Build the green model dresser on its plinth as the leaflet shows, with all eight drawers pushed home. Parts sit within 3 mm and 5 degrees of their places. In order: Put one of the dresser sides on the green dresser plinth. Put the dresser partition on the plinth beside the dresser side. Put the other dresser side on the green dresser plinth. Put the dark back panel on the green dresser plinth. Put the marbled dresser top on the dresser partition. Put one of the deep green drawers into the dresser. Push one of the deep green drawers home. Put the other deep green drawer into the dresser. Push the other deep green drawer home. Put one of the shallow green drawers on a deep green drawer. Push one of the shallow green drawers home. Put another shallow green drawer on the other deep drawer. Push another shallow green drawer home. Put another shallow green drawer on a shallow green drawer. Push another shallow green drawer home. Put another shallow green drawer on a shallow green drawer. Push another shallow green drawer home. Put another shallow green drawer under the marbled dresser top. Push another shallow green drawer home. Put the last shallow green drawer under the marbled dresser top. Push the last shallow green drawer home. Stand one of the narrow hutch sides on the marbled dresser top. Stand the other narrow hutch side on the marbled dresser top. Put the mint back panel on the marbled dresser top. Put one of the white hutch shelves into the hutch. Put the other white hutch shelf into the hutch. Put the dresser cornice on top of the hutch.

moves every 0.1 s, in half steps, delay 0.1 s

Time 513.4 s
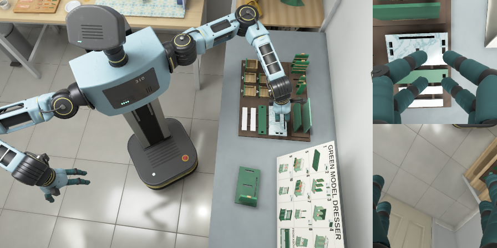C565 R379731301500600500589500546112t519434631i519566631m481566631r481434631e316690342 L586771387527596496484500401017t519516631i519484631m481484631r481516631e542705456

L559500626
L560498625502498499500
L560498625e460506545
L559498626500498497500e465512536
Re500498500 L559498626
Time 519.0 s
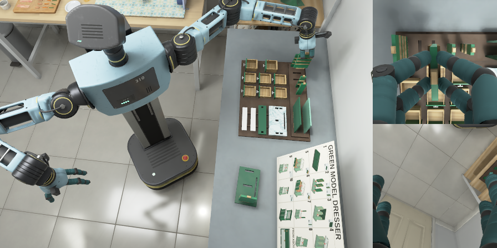C565 R379731301500600500589500546112t519434631i519566631m481566631r481434631e316691341 L618757452529596497488500401002t519508630i519490630m481491630r481509630e529707474

L436466383500504503500e497498503
L434484377e503500497
L433494376e511500491
L431498374498502501500e515496487
L431500374498504501500e523500478
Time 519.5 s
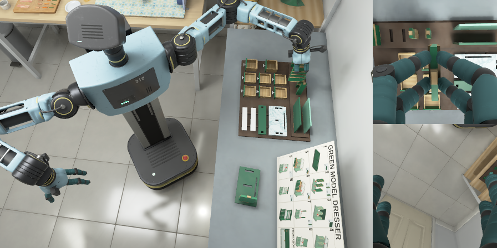C565 R379731301500600500589500546112t519434631i519566631m481566631r481434631e316691341 L605751427528596497486501401002t519508630i519490630m481491630r481509630e528706474

L431500374
L431500374
L430500376500502503500
L430500376500504503500
L433500376
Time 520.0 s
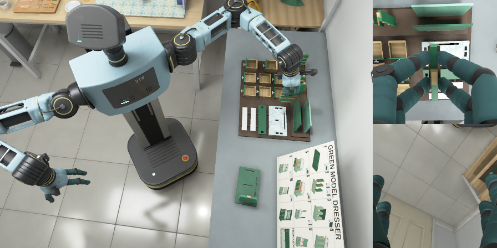C565 R379731301500600500589500546112t519434631i519566631m481566631r481434631e316691341 L591751401528596497485501401002t519508630i519490630m481491630r481509630e534705468

L433500376500504500500
L433500379
L433502379
L433506379498502501500
L434516380498504501500
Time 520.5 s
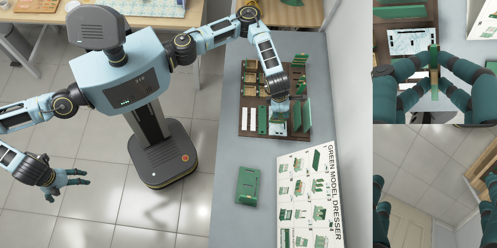C565 R379731301500600500589500546112t519434631i519566631m481566631r481434631e316691341 L577752374528596497483502401002t519508630i519490630m481491630r481509630e544703453

L435526382
Re502500499 L436536383e524500390
L438548388499502498500e517502388
L439554389499504498500
L439560392
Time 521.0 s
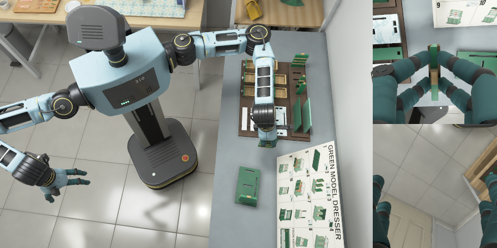C565 R379731301500600500589500546112t519434631i519566631m481566631r481434631e316690342 L563759349528596497481502402002t519508630i519490630m481491630r481509630e551703430

L441564392
L441566392
L444566395497502500500
L444564398497504500500
L454564416
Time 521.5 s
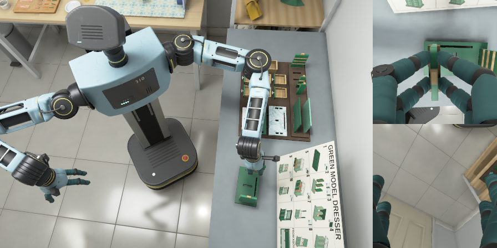C565 R379731301500600500589500546112t519434631i519566631m481566631r481434631e316690342 L551773325528596497480503402002t519508630i519490630m481491630r481509630e549707404

L470562447
L488548476
L497528497
hold
hold
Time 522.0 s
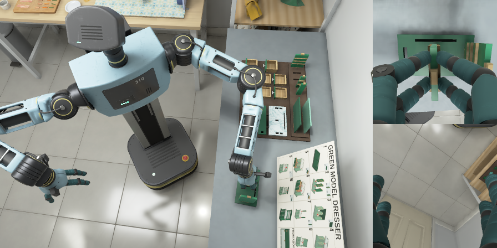C565 R379731301500600500589500546112t519434631i519566631m481566631r481434631e316690342 L546783316528596496479502402002t519508630i519490630m481491630r481509630e543712392

L501500502
hold
hold
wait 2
L501498502500502500500
L504500502500504500500
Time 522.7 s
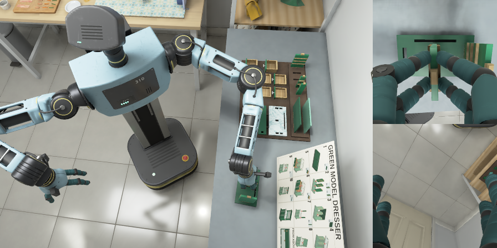C565 R379731301500600500589500546112t519434631i519566631m481566631r481434631e316690342 L546783316528596495478502402002t519508630i519490630m481491630r481509630e543713392

L504504502501506502500
L503508503
L501512502
L500512500
L498512501
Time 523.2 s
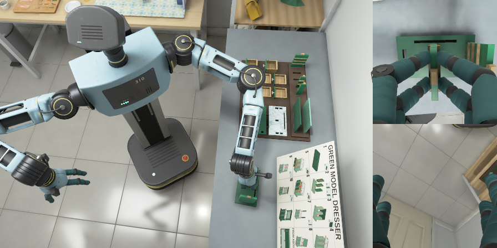C565 R379731301500600500589500546112t519434631i519566631m481566631r481434631e316690342 L546785316527596495476502403002t519508630i519490630m481491630r481509630e543713392

L500512503
L500514503
L500514503
L500512503
L500508503
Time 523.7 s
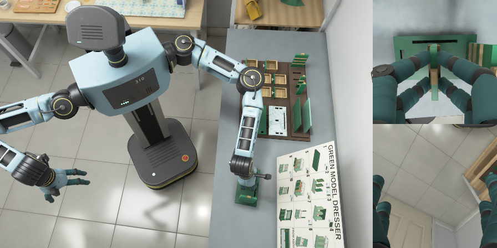C565 R379731301500600500589500546112t519434631i519566631m481566631r481434631e316690342 L546788316527596495476502403002t519508630i519490630m481491630r481509630e543714392

hold
L501500502
hold
hold
L500500503
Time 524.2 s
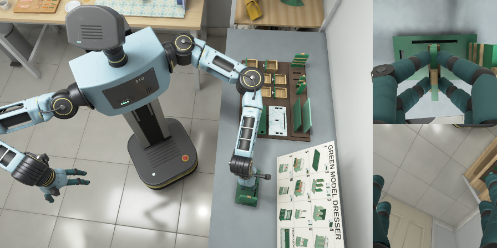C565 R379731301500600500589500546112t519434631i519566631m481566631r481434631e316690342 L546788316527596495476502403002t519508630i519490630m481491630r481509630e542715391

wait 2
Lt500491496i500514494m500514493r500486493
Lt500499499i500502499m500502499r500498499
Lt500502500i500498500m500498500r500502500
Lt500504500i500496500m500496500r500504500
Lt500504500i500496500m500496500r500504500
hold
